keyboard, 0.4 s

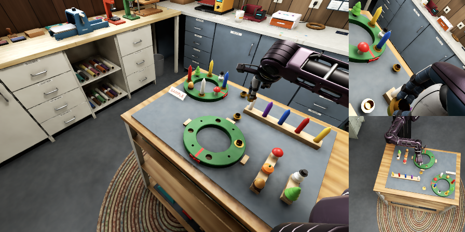R 273 354 459, 0 100 0, 40 0 92, 14, tips 13 25 104, 20 50 105, 5 53 106, -9 35 47, -18 34 43. Base. Head -20 46. Camera 1403, 0 71 70, 100 0 0

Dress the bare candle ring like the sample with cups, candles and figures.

> a74 f17 w7 q5 x14 thumb 0 1 0
